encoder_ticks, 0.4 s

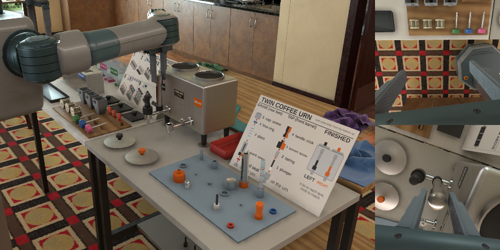R joints 94 6 -95 64 -85 87 146, 711 18 259, 0 0 -100, 100 4 0, 44. L joints 125 80 -98 118 -71 110 -138, 420 473 431, 0 0 -100, 0 -100 0, 128. Torso joints 752. Base. Camera -402 -1267 790, 65 64 -41, 71 -71 1
3115,2118,966,2779,1085,3039,3706,44,3471,2955,935,3396,1238,3302,476,128,752,0,0,2048

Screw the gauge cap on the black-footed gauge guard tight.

3106,2119,981,2779,1073,3048,3098,44,3471,2954,935,3396,1238,3302,476,128,752,0,0,2048
